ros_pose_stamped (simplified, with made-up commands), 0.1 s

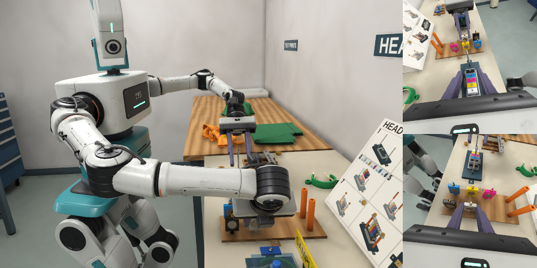R 543 -264 48, -11 65 -75, 98 18 0, 35. L 494 -18 106, 12 -70 -71, -99 -17 0, 47. Base. Camera 544 -896 489, -19 93 -30, 98 18 -6
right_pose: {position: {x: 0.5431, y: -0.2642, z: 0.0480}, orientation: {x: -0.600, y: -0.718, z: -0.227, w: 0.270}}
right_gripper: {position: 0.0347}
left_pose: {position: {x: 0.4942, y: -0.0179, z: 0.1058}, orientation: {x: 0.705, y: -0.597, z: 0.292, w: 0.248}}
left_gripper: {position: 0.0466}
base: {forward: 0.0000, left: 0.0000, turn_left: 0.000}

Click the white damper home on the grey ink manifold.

right_pose: {position: {x: 0.5431, y: -0.2642, z: 0.0630}, orientation: {x: -0.601, y: -0.718, z: -0.225, w: 0.269}}
right_gripper: {position: 0.0000}
left_pose: {position: {x: 0.4942, y: -0.0179, z: 0.1128}, orientation: {x: 0.705, y: -0.597, z: 0.292, w: 0.248}}
left_gripper: {position: 0.0436}
